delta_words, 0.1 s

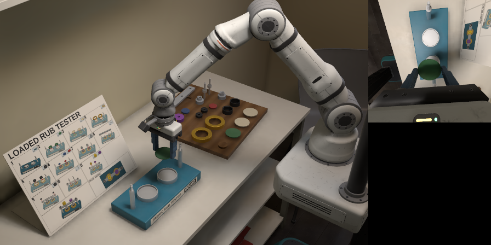R -57 1016 1252, 0 100 0, -81 0 59, 61. Base. Camera 1203, 0 58 81, 100 -1 0

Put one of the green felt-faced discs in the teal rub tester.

R left 36 down 3 near 39 tipaway 0 close 9 B500500500
